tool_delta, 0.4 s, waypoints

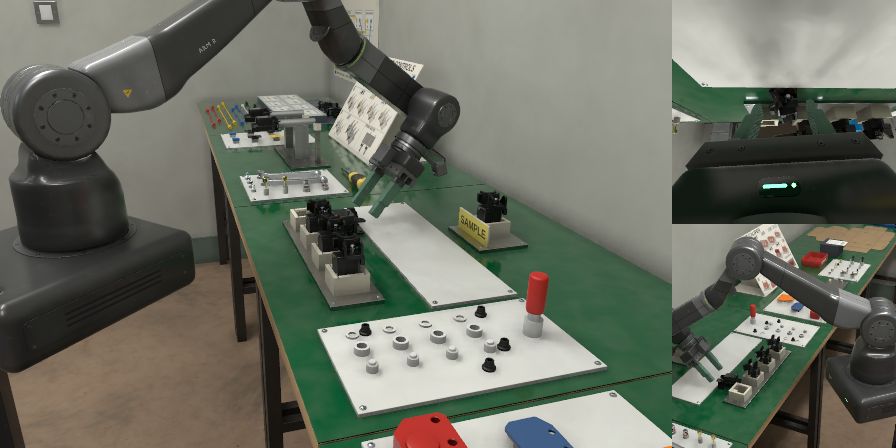R 59 361 1058, -59 76 -27, 42 1 -91, 62. Base. Camera 406, 0 35 94, 100 0 0

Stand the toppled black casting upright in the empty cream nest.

R498500545 B500500500
